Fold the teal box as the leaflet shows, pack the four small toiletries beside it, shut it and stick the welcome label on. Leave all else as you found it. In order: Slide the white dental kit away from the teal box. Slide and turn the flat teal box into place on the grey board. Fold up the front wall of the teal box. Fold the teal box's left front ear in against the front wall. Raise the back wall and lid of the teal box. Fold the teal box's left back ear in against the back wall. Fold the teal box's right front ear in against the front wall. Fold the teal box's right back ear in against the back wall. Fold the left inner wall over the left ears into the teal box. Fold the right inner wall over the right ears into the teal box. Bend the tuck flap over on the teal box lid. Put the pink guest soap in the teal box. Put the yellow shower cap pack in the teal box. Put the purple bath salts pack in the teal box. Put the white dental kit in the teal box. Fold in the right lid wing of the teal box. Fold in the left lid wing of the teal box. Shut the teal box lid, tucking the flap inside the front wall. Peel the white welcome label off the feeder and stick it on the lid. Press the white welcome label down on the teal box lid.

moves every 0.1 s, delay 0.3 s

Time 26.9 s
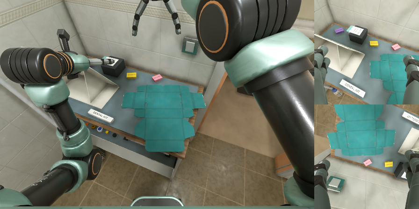C553 R502556370500600500400500500126t500425646i512574647m488574647e532521300 L443575353500554584600500500126t500575645i512426647m488426647e443618278 E500552

R502521510497512511500e511524512
R504525511496514513500e513530514
R506527512495516514500e516534513
R507531512494518515500
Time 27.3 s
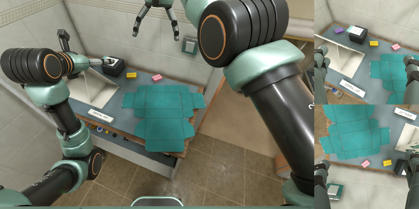C553 R502561374489599498401489512126t500425646i512574647m488574647e535526303 L443575353500554584600500500126t500575645i512426647m488426647e443618278 E500552

R509533511492520515500
R512534509491521515500
R514535508491522515500
R516537505490522514500
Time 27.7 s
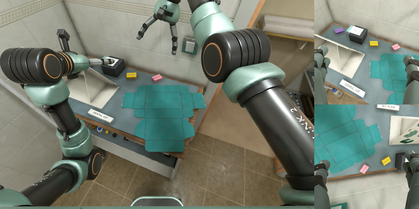C553 R503574380467594495412471538126t500425646i512574647m488574647e541541309 L443575353500554584600500500126t500575645i512426647m488426647e443618278 E500552

R517536502489521514500
R518534499489520513500
R519532497489519511500
R518530494490517510500
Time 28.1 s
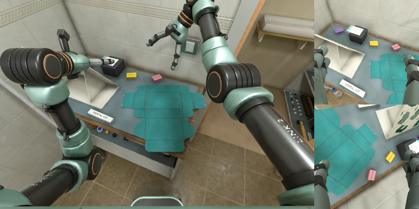C553 R509590384446584496437463568126t500425646i512574647m488574647e549561311 L443575353500554584600500500126t500575645i512426647m488426647e443618277 E500552

R516526492490515509500
R515524491490513508500
R513520491492511506500
R511516491494509504500
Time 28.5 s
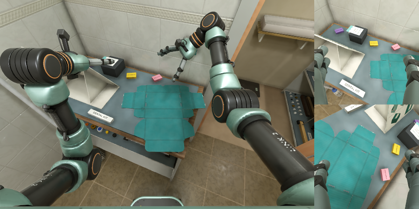C553 R516604383432574500464467587126t500425646i512574647m488574647e557580307 L443575353500554584600500500126t500575645i512426647m488426647e443618277 E500552

R508511492495507503500
R505506494496504503500
R503503496
hold
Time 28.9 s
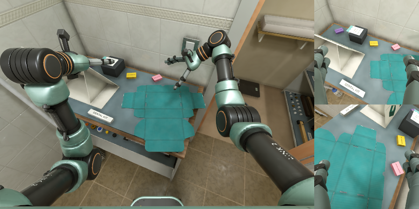C553 R521612380427568503481476595126t500425646i512574647m488574647e563592301 L443575353500554584600500500126t500575645i512426647m488426647e443618278 E500552

R500500498500500500500
hold
hold
hold
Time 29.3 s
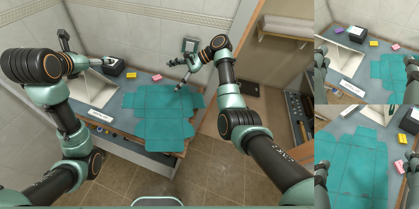C553 R522614379425566503484478596126t500425646i512574647m488574647e565595300 L443575353500554584600500500126t500575645i512426647m488426647e443618278 E500552

hold
R500498498
R499497498
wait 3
Lt500501500i500499500m500499500
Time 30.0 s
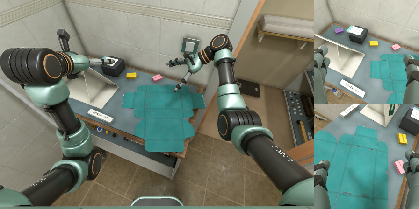C553 R522613379425566503484478596126t500425646i512574647m488574647e565595300 L443575353500554584600500500126t500575645i512426647m488426647e443618278 E500552

Lt500506497i500494497m500494497
Lt500515490i500484491m500484491
Lt500523483i500477485m500477485
Lt500521483i500477485m500477485
Lt500514488
hold
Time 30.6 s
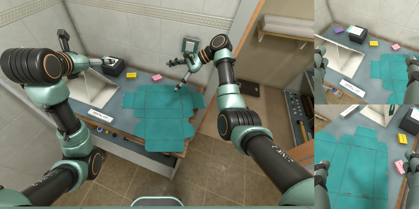C553 R522613379425566503484478596126t500425646i512574647m488574647e565595300 L443575353500554584600500500126t500578644i512423645m488423645e443618278 E500552

Li500498498m500498498
hold
Rt500499500i500501500m500501500
Rt500494497i500507497m500507497
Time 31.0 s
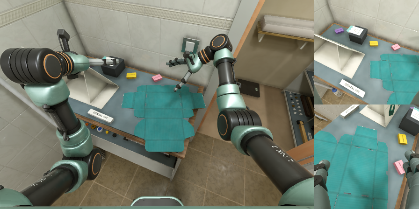C553 R522613379425566503484478596126t500425646i512574647m488574647e565595300 L443575353500554584600500500126t500601627i512399630m488399630e443618278 E500552

Rt500484490i500516491m500516491
Rt500477483i500523485m500523485
Rt500478482i500523484m500523484
Rt500486488
hold
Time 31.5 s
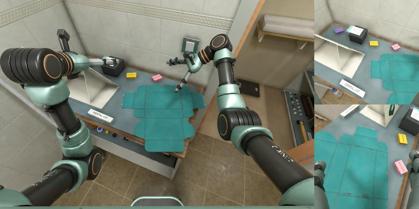C553 R522613379425566503484478596126t500416640i512583642m488583642e565595300 L443575353500554584600500500126t500602626i512398629m488398629e443618278 E500552

hold
hold
R500499498490510500500t500506505i500493504m500493504 L500499499500510515500t500494505i500507504m500507504
R500499498479519501500t500512510i500487508m500487508 L500499499500520530500t500488510i500513508m500513508
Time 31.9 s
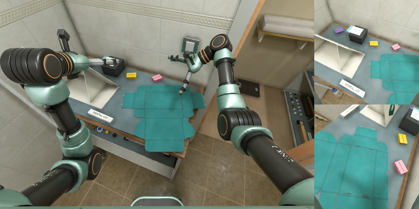C553 R522613379425566503484478596126t500398626i512601629m488601629e565595300 L443575353500554584600500500126t500602626i512398629m488398629e443618278 E500552

R500499499474523501500t500512510i500487509m500487509 L500499499500523537500t500488510
R501498499475522501500t500513509i500488508m500488508 L500499498500523537500t500489509i500512507m500512507
R501499499475523501500t500512509i500489508m500489508 L501499498500524537500t500489508i500510507m500510507
R502501498475522502500t500511508i500486509m500486509 L500499499500524537500t500489508i500512508m500512508
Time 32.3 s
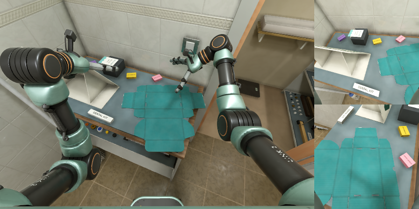C553 R522613379425566503502498600126t500405632i512594634m488594634e565595300 L443575353500554584594528482126t500595632i512406634m488406634e443618278 E500552

R510507495481518505500t500510507i500487507m500487507 L499499499500524537500t500488507i500511507m500511507
R520514493487515507500t500512504i500486504m500486504 L499501499499523535500t500489505i500512506m500512506
R526519491489513509500t500511503i500486502m500486502 L498512497496519523500t500490503i500512503m500512503
R526518491490512510500t500508501i500488501m500488501 L497524497492513510500t500493501i500511501m500511501
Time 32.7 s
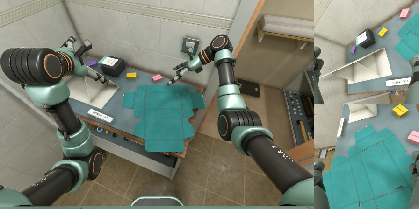C553 R523614379425566503533533588126t500418642i512580644m488580644e565595300 L443575353500554584555570455126t500582642i512418642m488418642e444618278 E500552

R524518491490512509500t500503500i500488500m500488500 L493531497490509504500i500513500m500513500
R524519491490512509500t500502500i500489500m500489500 L492532497490509502500t500497500i500512500m500512500
R524518492491512509500t500508500i500489500m500489500 L493530497490509502500t500493500i500512500m500512500
R524518492491512509500t500510500i500489500m500489500 L494530497490509502500t500490500i500512500m500512500
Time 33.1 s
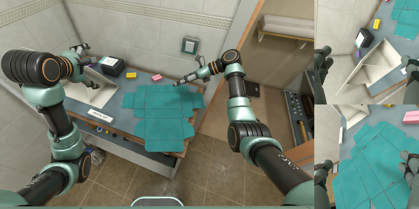C553 R532621376418557508542550576118t500430646i512565647m488565647e573603293 L442580353503560580521578441122t500571646i512432647m488432647e434619275 E500552

R525519491490512509500t500511500i500489500m500489500 L495531497490510503500t500490500i500512500m500512500
R525519491490512509500t500509500i500489500m500489500 L495531497490509503500t500491500i500512500m500512500
R525519491490512509500t500509500i500489500m500489500 L494531497490509503500t500492500i500512500m500512500
R524518491490512509500t500509500i500488500m500488500 L494531497490509503500t500491499i500512500m500512500
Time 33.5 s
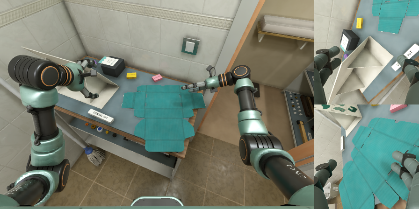C553 R544630373413547517547568556094t500439646i512550647m488550647e583609285 L439597351512573568508567426097t500562646i512448647m488448647e419619269 E500552

R524518491491512509500t500510500i500488500m500488500 L494531498490509503500t500491499i500505500m500505500
R524518492491512509500t500510500i500488500m500488500 L494531498490509503500t500490500i500505500m500505500
R524518492490512509500t500510500i500488500m500488500 L494531497489509503500t500490500i500504500m500504500
R524519491490513509500t500509500i500488500m500488500 L494531497489509503500t500490500
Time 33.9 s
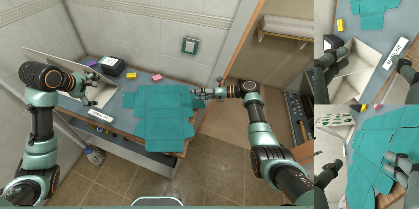C553 R554638369411538526545581536071t500450646i512537647m488537647e590612277 L437611350516583554494555417073t500552646i512461647m488461647e414619265 E500552

R523519491490513509500t500511500i500494500m500494500 L494531498490509503500t500499500i500501500m500501500
R524518491490512509500t500512500i500495500m500495500 L494531497490509503500t500492499i500508499m500508499
R523517492491512508500t500513500 L495530497490509503500t500497500i500501500m500501500
R523518491490512508500t500510499i500499499m500499499 L494531498490509503500t500493499i500505499m500505499
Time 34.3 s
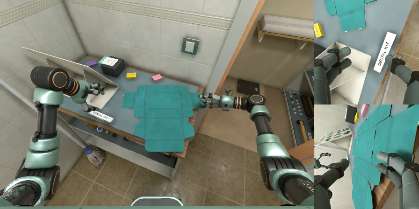C553 R565647367413530538538591515046t500461646i512524647m488524647e596615269 L434625349519591537480541411058t500540645i512465647m488465647e414619264 E500552

R524518491490512509500t500508497i500493498m500493498 L494532498490509503500t500498500i500497500m500497500
R523517492491512509500t500504500i500499500m500499500 L495529498491509503500
R513510495495507505500t500507498i500495499m500495499 L497517498495506502500t500500501
Rt500514496i500491497m500491497 L498505498498502501500
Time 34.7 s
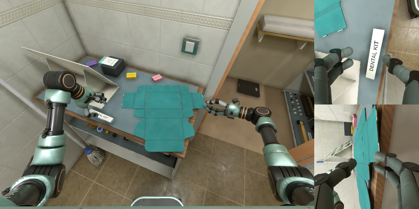C553 R576655363417526549527596495029t500475646i512521646m488521647e599616263 L432639348519596520466526410049t500535645i512469646m488469646e417620266 E500552

R499498499500500500500t500501500i500501500m500501500
R499498499i500505501m500505501
Rt500493503i500507502m500507502
hold
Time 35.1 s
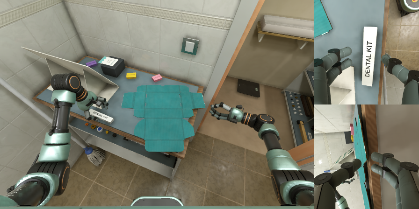C553 R581659362420524555520597487011t500485643i512513645m488513645e601616260 L431646348518598512459518411052t500535646i512466646m488466646e419620267 E500552

hold
L500498499
hold
hold
hold
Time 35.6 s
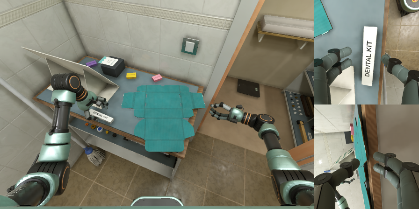C553 R581658362420524554520597487023t500479645i512520646m488520646e601616260 L431646348518598512459518411052t500535646i512466646m488466646e420620267 E500552

L500506499499500500500t500495500i500504501m500504501
L501513499498500500500
L502516499497500500500t500495500i500505500m500505500
L502515500497500500500t500495500i500505500m500505500
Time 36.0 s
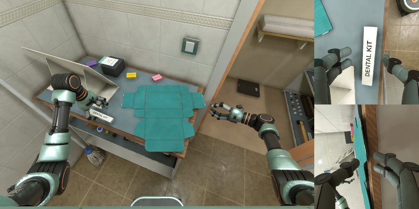C553 R581658362420524554520597487024t500479646i512520646m488520646e601616260 L431646348518598512459518411052t500535646i512466646m488466646e420620268 E500552

L501514500497500500500t500494500i500506500m500506500
L501514499497500500500t500494500i500505500m500505500
L501508499t500494500i500505500m500505500
Lt500494500i500505500m500505500
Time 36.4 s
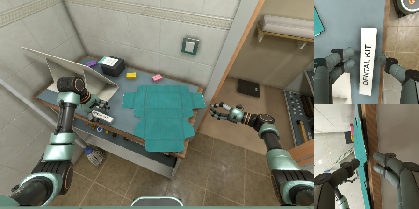C553 R581658362420524554520597487024t500479646i512520646m488520646e601616260 L432653348518598507459514410040t500529646i512472647m488472647e422621268 E500552

Lt500494500i500505500m500505500
Lt500494500i500505500m500505500
Lt500498500i500501500m500501500
Lt500495498i500503499m500503499
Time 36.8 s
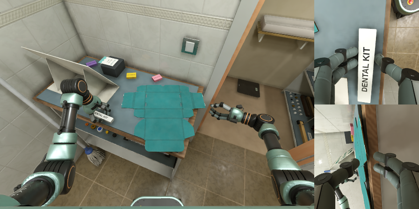C553 R581658362420524554520597487024t500479646i512520646m488520646e601616260 L432656348518598505459512410027t500522646i512477647m488478647e423621268 E500552

Lt500492497i500506498m500506498
Lt500490496i500508497m500508497
R498499500 L499499499
R491501504 L494494502500501500500i500508498m500508498
R484503509 L488490505
R482503510 L479492509
R485501509 L472497512
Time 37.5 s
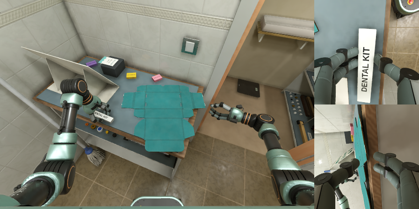C553 R580658362420524554520597487024t500479646i512520646m488520646e601616261 L432656348518598505459512410024t500520646i512479647m488479647e423621268 E500552

R487500508 L470499513
R487499507 L470499512
R488499506 L478504508501500501500
R489498506 L488508504
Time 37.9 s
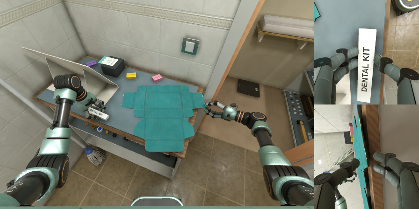C553 R574660366420524554520597487024t500479646i512520646m488520646e597617264 L424654352518598505458512410024t500520646i512479647m488479647e418617272 E500552

R493499504 L495506501
hold
hold
hold
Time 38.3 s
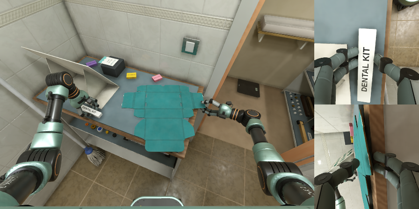C553 R569660370420524554520597487024t500479646i512520646m488520646e594617267 L415656356518598505458512410024t500520646i512479647m488479647e414613275 E500552

hold
Rt500504500i500497500m500496500 Lt500493497i500506498m500506498
Rt500505500i500496500 L500500499t500498499i500502499m500502499
Rt500505500i500496500m500496500 Lt500501500i500499500m500499500
Rt500505500i500496500m500496500 Lt500502500i500498500m500498500
Rt500505500i500496500m500496500 Lt500503500i500497500m500497500
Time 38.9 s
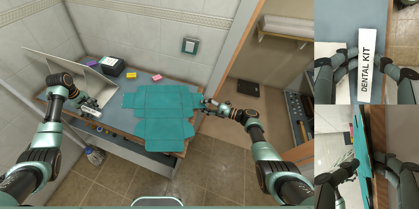C553 R568660370420524554520597487023t500479646i512520646m488520646e593617267 L414656356517598505458512410024t500520646i512479647m488479647e414613275 E500552

Rt500505500i500496500m500496500 Lt500504500i500495500m500495500
Rt500505500i500496500m500496500 Lt500508500i500493500m500493500
Rt500505500i500496500m500496500 Li500495500m500495500
Rt500505500i500496500m500495500
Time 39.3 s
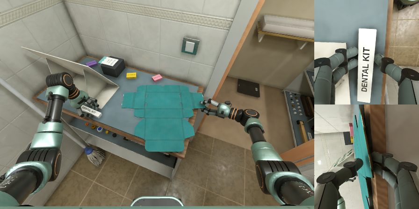C553 R568660370420524554520597487011t500486646i512515646m488514646e593617268 L414656356517598505458512410028t500522646i512477647m488477647e414613275 E500552

Rt500505500i500495500m500495500 Lt500503500
Rt500501500i500495500m500499500 Lt500502500
Rt500506497i500496498m500495498
Rt500518489i500488493m500486493 L500498499
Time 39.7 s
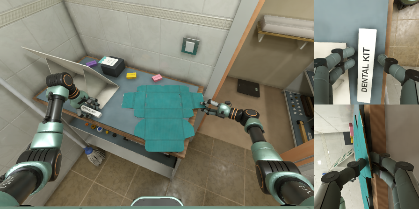C553 R568660370420524554520597487003t500491646i512511646m488511647e593617267 L414656356517598505458512410040t500529645i512471647m488471647e414613275 E500552

Rt500528482i500480489m500479489 L500492498
Rt500529481i500478488m500477488 L500483499
Rm500477488 L500475499t500499500
Rt500527482 L500473499
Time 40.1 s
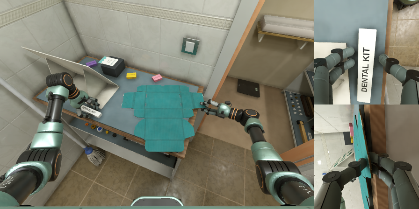C553 R568660370420524554520597487000t500493645i512509646m488509647e593617267 L414656356517598505458512410043t500530645i512471647m488471647e414613275 E500552

L500482499
L500493499
hold
hold
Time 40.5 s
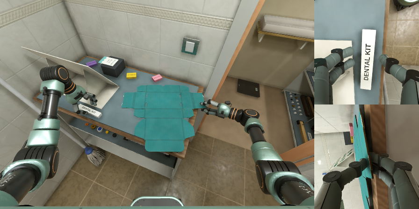C553 R568660370420524554520597487000t500495644i512508646m488508646e593617268 L414646356517598506458513410042t500530645i512471647m488471647e412611276 E500552

R499499493 L500500499496480499500t500496500i500504500m500505500
R497499488 L500499499493460498500t500492500i500508500m500508500
R497499485 L500499499492453497500t500492498i500507498m500507498
R496498485 L500499498492453497500t500498500i500503500m500503500
R496499485 L500499499492453497500t500496500i500505500m500505500
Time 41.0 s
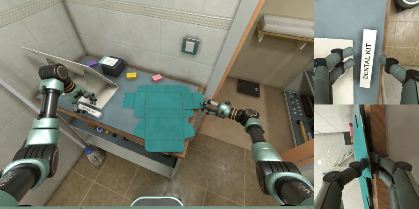C553 R568660370420524554520597487000t500495644i512508646m488508646e593617266 L414646356517598505469510406041t500529645i512471647m488472647e412611277 E500552

R496499485 L500499499491452498500i500503501m500503501
R497499485 L500499499491452498500i500504500m500504500
R497499486 L503499497493456497500t500490497i500508498m500508498
R497499485 L516498486499471497500t500499500i500502500m500501500
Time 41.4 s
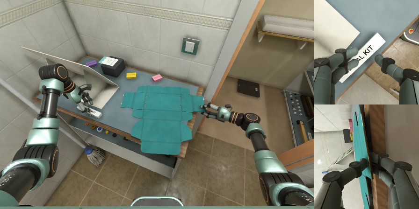C553 R566660364420524555520597487000t500495644i512508646m488508646e594620258 L414646356518598505538498407028t500523645i512478646m488478646e412611277 E500552

R497499485 L530498473505489498500t500493498i500506498m500506498
R497499485 L537498467507497497500t500504502i500498501m500497501
R496499485 L538497466506499496500m500498501
R496499486 L538498468502498494500
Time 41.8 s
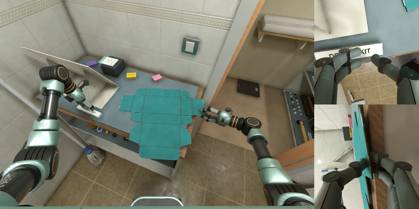C553 R565660358420524555520597486000t500495644i512508646m488508646e596622251 L416646355518598506582489443016t500516644i512483646m488484646e412613274 E500552

R496499486t500526483m500476487 L538498469498496491500
R497499486 L537498469494494489500
R497499485 L537498469491494487500
R496499485 L537498469490494486500
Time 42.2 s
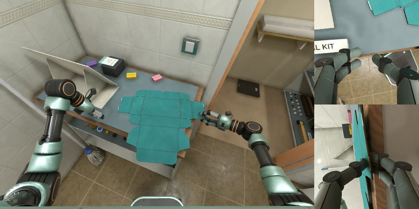C553 R564660353420524555520597487000t500495644i512508646m488508646e597623245 L431645342521596516584490447018t500518645i512483646m488483646e415622259 E500552

R496499486 L536498469490493487500
R496499486 L537499468490493487500
R497499486 L536499469491494487500
R497499485 L537498469491494486500
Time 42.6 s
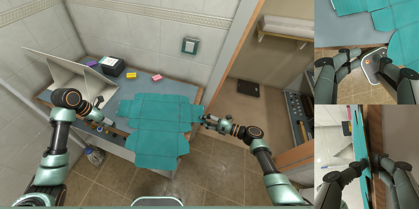C553 R562660346420524555520597486000t500495644i512508646m488508646e598623239 L450644327538592508585469458020t500519646i512482646m488483647e420626252 E500552

R496499485 L537498469490493486500
R496499485 L537499469490493487500
R497499486 L536499469490494487500
R497499486 L537499468490494486500
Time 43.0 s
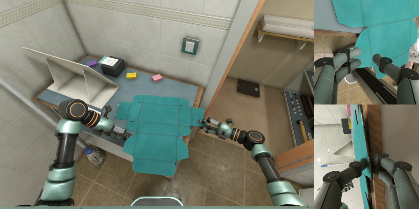C553 R561660341420524555520597487000t500495644i512508646m488508646e600623233 L466644314555584501581448472020t500519646i512482647m488483647e428630242 E500552

R496499487 L534499471491494487500
R497499491 L521499481495496492500
L506499493
hold
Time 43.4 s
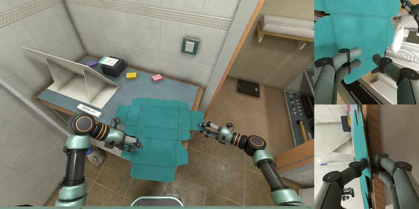C553 R559660335420524555520597486000t500495644i512508646m488508646e601622227 L483643301570571495570430489020t500519646i512482647m488483647e440632230 E500552

L498499501500500500500
L499499500
R500499499500499500500
R500499498500497500500
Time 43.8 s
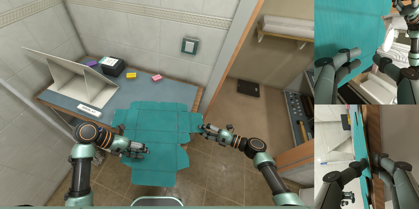C553 R559660333420524555520597487000t500495644i512508646m488508646e601621226 L488643296575566495566425495020t500519646i512482647m488483647e446632225 E500552

R500499499500495500500
R500499499500495500500t500526484m500476486
R499499499500495500500
hold
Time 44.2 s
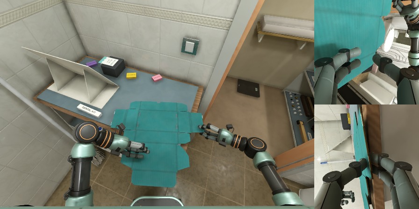C553 R559660333419524553520597487000t500495644i512508646m488508646e601621226 L488643296575566495566425495020t500519646i512482647m488483647e446632225 E500552

R499498499500498499500
hold
hold
hold
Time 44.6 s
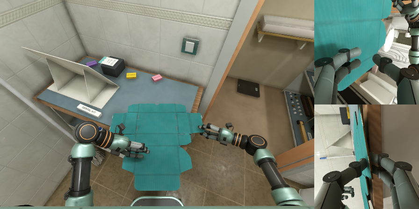C553 R559660333416524548520597488000t500495644i512508646m488508646e601622229 L488643296575566495566425495020t500519646i512482647m488483647e446632225 E500552

hold
R499500499
hold
hold
hold
